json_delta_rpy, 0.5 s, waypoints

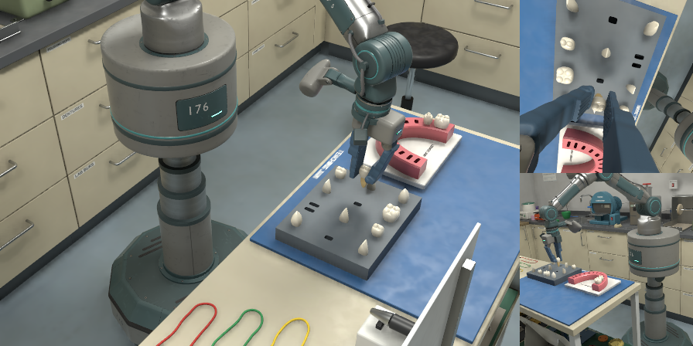R 681 44 987, -8 -2 -100, -95 -30 8, 21. Base. Camera 1408 -689 1767, -65 45 -61, 57 82 0

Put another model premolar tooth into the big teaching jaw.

{"arm": {"position": {"x": -75.7, "y": 169.3, "z": 25.5}, "rotation": {"roll": 0.0, "pitch": 0.7, "yaw": -34.3}, "grip": 0.15}}
